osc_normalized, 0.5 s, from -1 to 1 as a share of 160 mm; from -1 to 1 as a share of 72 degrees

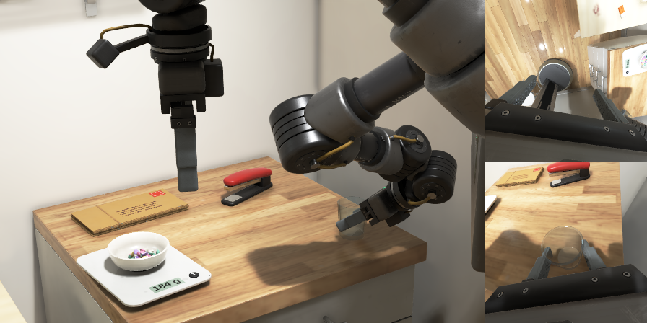R 336 -544 905, 74 -31 -60, -39 -92 0, 56. L 448 81 1251, 0 0 -100, 34 -94 0, 110. Camera 159 893 1573, 25 -90 -35, -97 -26 -3

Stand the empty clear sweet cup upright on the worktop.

[-0.003, 0.000, -0.007, -0.003, 0.000, 0.000, -0.39, 0.000, 0.000, 0.000, 0.000, 0.000, 0.000, -1.00]
